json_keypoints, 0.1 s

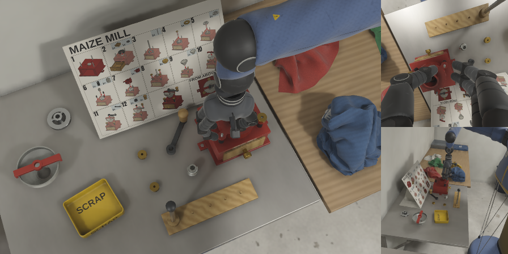R 591 -216 185, 0 1 -100, 43 90 1, 31, tips 0 -27 176, 15 26 178, -15 26 178. Base. Camera 249 66 1213, 35 -19 -92, -50 -86 -1
{"arm": {"points": [591.0, -218.2, 305.4, 579.9, -239.5, 185.1, 602.1, -193.5, 185.8], "thumb": [0.0, -27.3, 176.1], "index": [15.2, 26.1, 178.3], "middle": [-15.2, 26.5, 178.4]}, "base": [0.0, 0.0, 0.000]}

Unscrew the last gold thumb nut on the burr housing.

{"arm": {"points": [589.6, -264.8, 305.0, 569.2, -279.2, 184.9, 610.0, -248.6, 185.1], "thumb": [0.0, -26.8, 176.1], "middle": [-15.2, 26.5, 178.3]}}
